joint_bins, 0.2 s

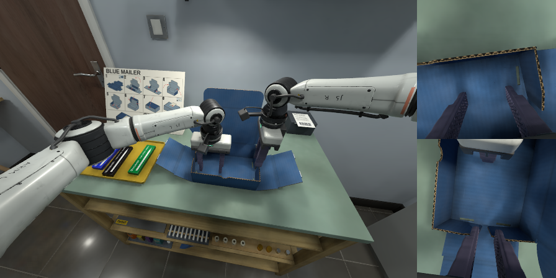R joints 105 18 -117 77 -71 72 -38, 530 -102 900, 1 0 -100, 100 2 1, 26. L joints 75 18 -81 78 -105 91 -119, 511 69 835, 1 0 -100, -3 100 0, 64. Torso joints 343. Base. Head 10 42. Camera 147 15 1320, 73 13 -67, 17 -98 0

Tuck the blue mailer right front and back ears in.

128 128 128 129 128 128 129 25 128 128 128 129 128 128 129 128 128 128 128 128 128 128
